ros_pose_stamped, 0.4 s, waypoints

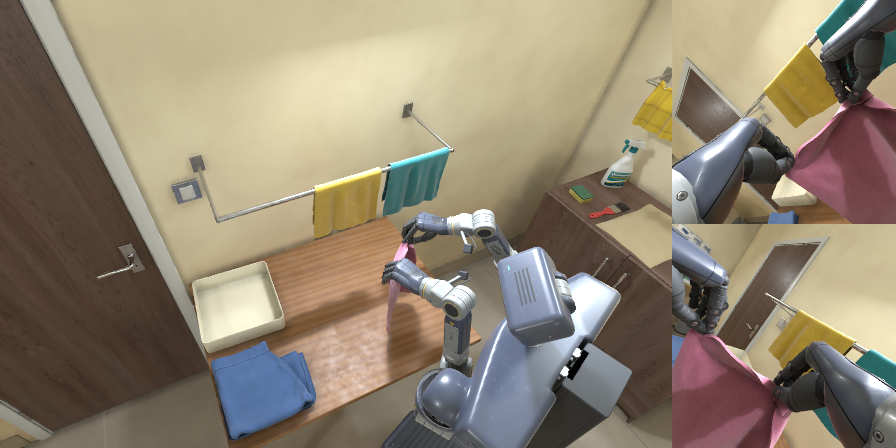R 468 -151 1199, 47 36 -81, 68 44 59, 0, tips 16 38 125, 22 52 126, 4 53 126, -13 47 122, -28 49 110. L 409 -5 1199, 59 6 -81, -81 4 -59, 0, tips 17 -45 123, 22 -52 126, 5 -52 125, -12 -47 121, -28 -49 109. Base. Camera 9 609 2159, 50 -48 -72, -69 -72 0
right_pose: {position: {x: 0.4681, y: -0.1514, z: 1.1988}, orientation: {x: 0.450, y: 0.838, z: 0.282, w: 0.128}}
right_gripper: {position: 0.0000}
right_thumb: {thumb_x: 0.0162, thumb_y: 0.0379, thumb_z: 0.1246}
right_index: {index_x: 0.0221, index_y: 0.0517, index_z: 0.1261}
right_middle: {middle_x: 0.0038, middle_y: 0.0530, middle_z: 0.1256}
right_ring: {ring_x: -0.0128, ring_y: 0.0472, ring_z: 0.1218}
right_little: {little_x: -0.0279, little_y: 0.0494, little_z: 0.1095}
left_pose: {position: {x: 0.4086, y: -0.0047, z: 1.1989}, orientation: {x: -0.666, y: 0.678, z: -0.192, w: 0.243}}
left_gripper: {position: 0.0000}
left_thumb: {thumb_x: 0.0172, thumb_y: -0.0454, thumb_z: 0.1230}
left_index: {index_x: 0.0215, index_y: -0.0522, index_z: 0.1262}
left_middle: {middle_x: 0.0050, middle_y: -0.0521, middle_z: 0.1251}
left_ring: {ring_x: -0.0124, ring_y: -0.0471, ring_z: 0.1212}
left_little: {little_x: -0.0278, little_y: -0.0490, little_z: 0.1092}
base: {forward: 0.0000, left: 0.0000, turn_left: 0.000}

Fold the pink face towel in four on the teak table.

right_pose: {position: {x: 0.5081, y: -0.1360, z: 1.1577}, orientation: {x: 0.450, y: 0.838, z: 0.281, w: 0.128}}
right_thumb: {thumb_x: 0.0202, thumb_y: 0.0758, thumb_z: 0.1043}
right_index: {index_x: 0.0180, index_y: 0.0272, index_z: 0.1139}
right_middle: {middle_x: 0.0047, middle_y: 0.0424, middle_z: 0.1199}
right_ring: {ring_x: -0.0126, ring_y: 0.0473, ring_z: 0.1213}
right_little: {little_x: -0.0278, little_y: 0.0494, little_z: 0.1095}
left_pose: {position: {x: 0.4482, y: 0.0109, z: 1.1575}, orientation: {x: -0.667, y: 0.679, z: -0.190, w: 0.240}}
left_thumb: {thumb_x: 0.0204, thumb_y: -0.0772, thumb_z: 0.1046}
left_index: {index_x: 0.0190, index_y: -0.0289, index_z: 0.1150}
left_middle: {middle_x: 0.0051, middle_y: -0.0418, middle_z: 0.1194}
left_little: {little_x: -0.0277, little_y: -0.0490, little_z: 0.1092}
base: {forward: -0.0001, left: -0.0007, turn_left: 0.000}
